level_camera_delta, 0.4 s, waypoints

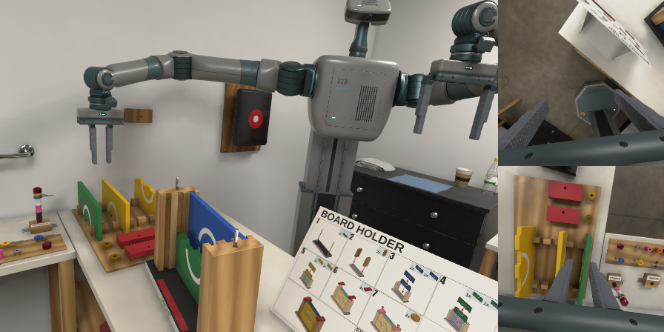R -462 273 997, 1 100 0, -79 0 -61, 32. L 501 55 770, 0 100 0, -100 0 6, 128. Base. Camera 551, 2 24 97, 100 -10 0

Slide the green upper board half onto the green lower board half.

R419511566500497501500 L500500500500500500500 B500500500
